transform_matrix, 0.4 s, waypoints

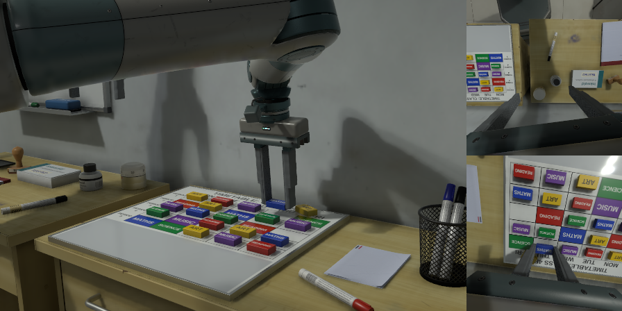R 716 -357 794, 10 -2 -99, 14 99 0, 43. L 723 106 993, 0 0 -100, 0 100 0, 128. Base. Camera -201 -762 1107, 86 47 -22, 48 -88 -3
right matrix: -0.985 0.138 0.101 0.716 0.137 0.990 -0.016 -0.357 -0.102 -0.002 -0.995 0.794; gripper: 0.043
left matrix: -1.000 -0.001 -0.003 0.723 -0.001 1.000 0.002 0.106 0.003 0.002 -1.000 0.993; gripper: 0.128
base: 0.000 0.000 0.000

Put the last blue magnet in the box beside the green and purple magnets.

right matrix: -0.985 0.138 0.101 0.717 0.137 0.990 -0.015 -0.356 -0.102 -0.001 -0.995 0.778; gripper: 0.041
